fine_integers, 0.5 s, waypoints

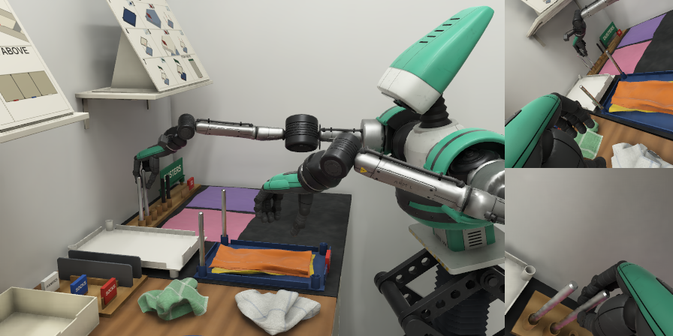R 824 -279 139, 14 -6 -99, 93 -35 15, 4, tips 15 37 125, 24 57 126, 7 55 125, -10 41 60, -22 41 54. L 471 255 210, 14 -21 -97, -57 78 -25, 41, tips 15 -19 124, 21 -75 125, 4 -75 125, -13 -75 122, -28 -77 110. Base. Camera 582 1177 556, -5 -97 -25, -100 5 0
82398,-27917,13869,24736,17131,1257,418,1494,3705,12460,2431,5736,12586,652,5510,12484,-970,4121,5967,-2167,4091,5388,47138,25546,20952,-9459,29008,-3808,4117,1534,-1858,12432,2095,-7463,12532,408,-7487,12540,-1268,-7548,12188,-2756,-7724,10964,0,0,0

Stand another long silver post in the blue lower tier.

79456,-26758,16869,24689,17191,1267,0,1697,4404,12232,2230,5233,12386,641,5321,12393,-1051,4184,5869,-2148,4093,5373,47559,25924,21152,-9089,29163,-3850,4140,1502,-1881,12434,2091,-7413,12529,411,-7494,12536,-1264,-7490,12185,-2760,-7704,10963,-16,-2,-1
